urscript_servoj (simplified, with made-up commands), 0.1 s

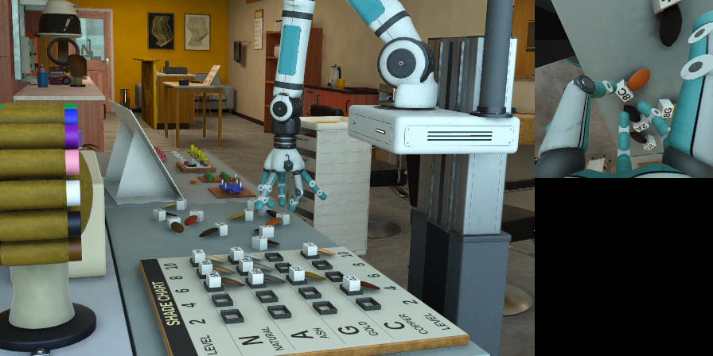R joints 35 32 142 1 6 25, 310 -171 53, 0 0 -100, 49 -87 0, 46, tips 0 -31 146, 113 -36 129, 18 25 147, -18 25 147, -111 -36 131. Torso joints 835. Base. Camera 684 1479 433, -19 -96 -18, -98 19 2
servoj([0.6033, 0.5605, 2.4759, 0.0226, 0.1060, 0.4346])
rq_move(181)
set_thumb([0.000, -0.031, 0.146])
set_index([0.113, -0.036, 0.129])
set_middle([0.018, 0.025, 0.147])
set_ring([-0.018, 0.025, 0.147])
set_little([-0.111, -0.036, 0.131])
set_torso([0.835])
set_base([0.000, 0.000, 0.0000])

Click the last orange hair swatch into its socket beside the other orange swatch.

servoj([0.6046, 0.5666, 2.4720, 0.0244, 0.1022, 0.4313])
set_index([0.112, -0.036, 0.130])
set_middle([0.017, 0.025, 0.147])
set_little([-0.114, -0.037, 0.128])
set_base([0.000, 0.000, -0.0001])
